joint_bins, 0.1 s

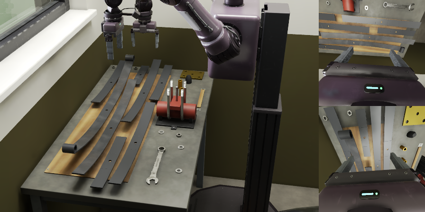R joints 127 56 -134 92 -77 19 31, 501 -381 204, 0 0 -100, -100 0 0, 110. L joints 147 25 -131 97 -75 48 149, 487 161 380, 0 0 -100, 0 100 0, 110. Torso joints 731. Base. Camera 6 1659 988, 18 -86 -48, -98 -20 -1

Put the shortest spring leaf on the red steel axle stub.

128 128 128 128 128 128 128 255 128 128 128 128 128 128 128 255 128 130 127 129
